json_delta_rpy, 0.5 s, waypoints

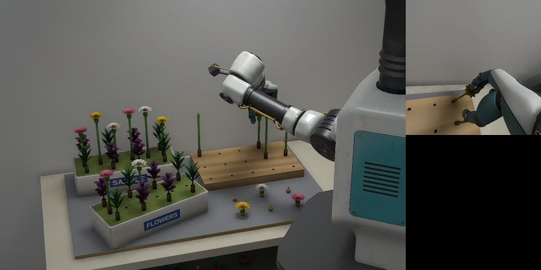R 472 -612 162, 0 -9 -100, 5 -99 9, 44, tips 15 17 124, 24 77 125, 7 76 124, -10 40 66, -21 39 59. Base. Camera -162 1010 989, 40 -80 -46, -90 -44 -2

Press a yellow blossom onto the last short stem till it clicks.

{"arm": {"position": {"x": 3.6, "y": -15.4, "z": 10.2}, "rotation": {"roll": 1.1, "pitch": 3.6, "yaw": 0.0}, "thumb": {"thumb_x": 0.1, "thumb_y": 0.0, "thumb_z": 0.0}, "index": {"index_x": 0.0, "index_y": -2.0, "index_z": 1.0}, "middle": {"middle_x": -1.0, "middle_y": 0.1, "middle_z": 1.9}, "little": {"little_x": -0.6, "little_y": 0.3, "little_z": 0.2}}}
